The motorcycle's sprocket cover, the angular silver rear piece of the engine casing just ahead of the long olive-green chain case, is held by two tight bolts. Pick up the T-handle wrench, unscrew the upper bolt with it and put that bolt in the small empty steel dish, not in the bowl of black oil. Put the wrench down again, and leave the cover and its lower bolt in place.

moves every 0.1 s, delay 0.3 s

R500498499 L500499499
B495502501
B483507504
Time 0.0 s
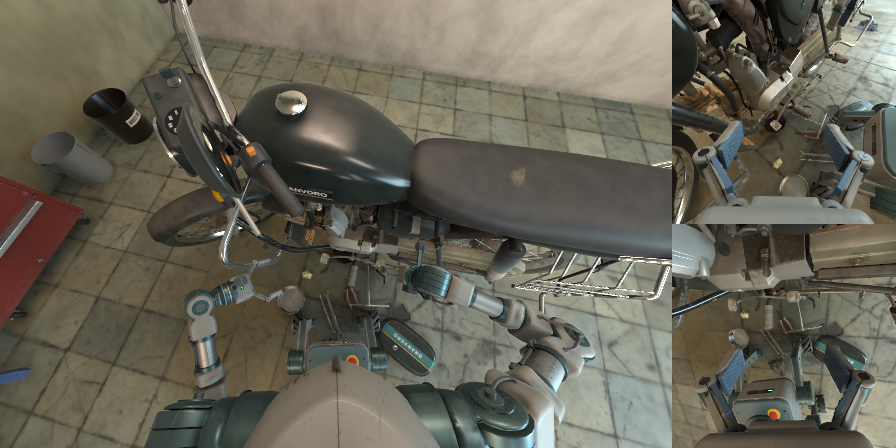C569 R554693280486596524596519480096e632648232 L452685277578548541543508410096e421687179

B469513508
B460518510
B459518509
R498499500 B467514508
B481508505
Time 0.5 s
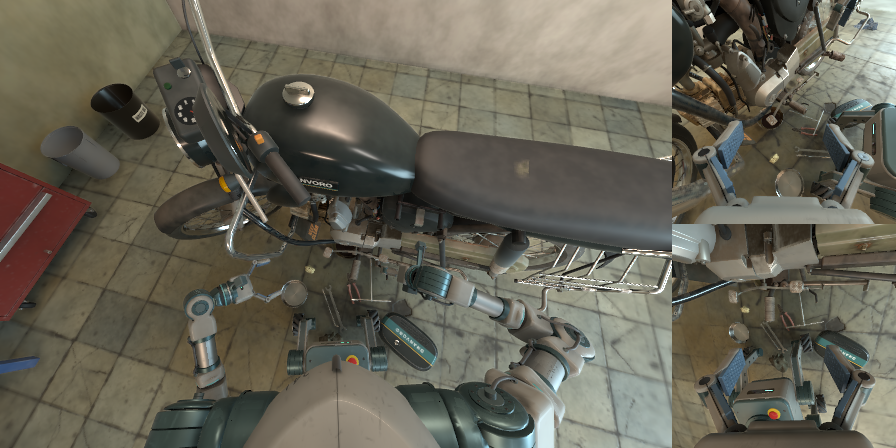C569 R552693279485596523596520480096e632648233 L451685276578548541543508410096e420687181

hold
hold
hold
L501497499
L499498499
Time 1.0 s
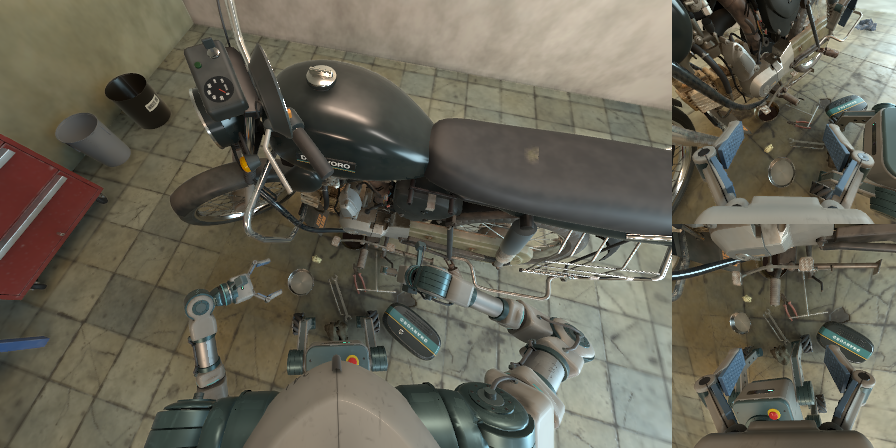C569 R554693280486596524596519480096e634648232 L453686277578547541543508410096e423687179

hold
hold
hold
hold
R500499499
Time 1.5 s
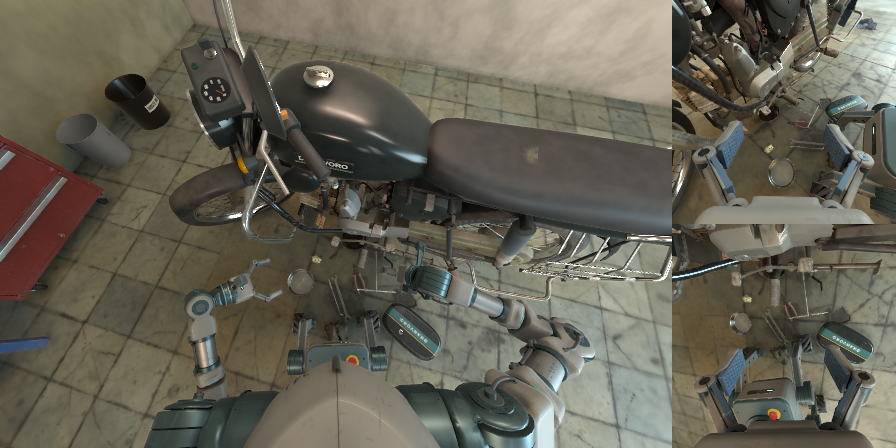C569 R553693280486596524596519480096e632648232 L452685277578548541543508410096e421687179

R500505499e497512498 L500505499e489500498
R500513498499500500500e495526496 L500514498499500500500e478503495
R500521498e495535496 L499521498e474506494
R499526499499500500500e492540494 L500524499e475508495
R499530497498500500500e490543491 L500525500500500499500e478508496
R501531495497500499500e493536493 L500521500e481508499
